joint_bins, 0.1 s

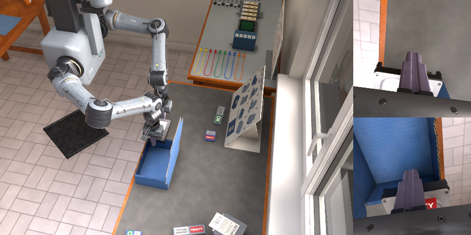R joints 104 42 -122 109 -66 3 65, 451 -244 870, -1 -1 -100, -100 1 1, 0. L joints 96 -5 -112 80 -70 10 86, 453 -69 869, 0 2 -100, 100 0 0, 0. Torso joints 382. Base. Camera 814 -1312 2310, -15 65 -74, 97 22 0

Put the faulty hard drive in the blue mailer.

128 128 128 128 128 128 128 1 128 128 128 128 128 128 128 0 128 128 125 128
